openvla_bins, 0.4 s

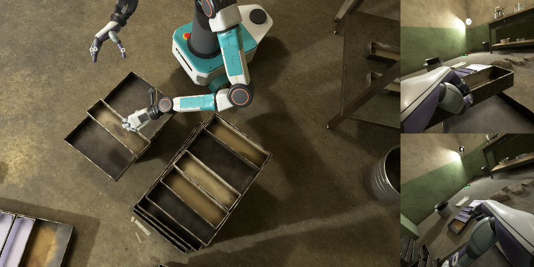R -355 -298 1349, 16 98 11, -98 18 -12, 93, tips 15 -10 122, 21 103 119, 4 105 123, -13 105 119, -28 101 98. L -329 -59 1547, -64 9 77, 63 -51 59, 0, tips 17 -45 119, 21 -58 122, 4 -55 121, -13 -54 120, -28 -55 107. Camera 1773, 10 -36 -93

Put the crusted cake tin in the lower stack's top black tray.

128 128 128 128 128 128 255 128 128 128 128 128 128 128 128 128 128 128 128 128 128 128 189 133 86 127 127 128 0 128 128 128 128 128 128 128 128 128 128 128 128 128 128 128
